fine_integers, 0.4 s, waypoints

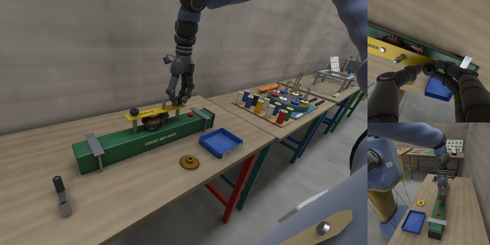R 680 -247 183, 0 0 -100, 31 -95 1, 28, tips 0 -27 176, 15 24 178, -15 23 177. Camera 152 163 472, 65 -56 -51, -60 -79 11
67992,-24740,18329,30984,4915,68,2776,0,-2685,17622,1517,2392,17790,-1517,2292,17708

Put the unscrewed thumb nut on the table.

68147,-24675,18383,30428,-7718,1,3464,0,-2878,17571,1517,2858,17792,-1517,2707,17714
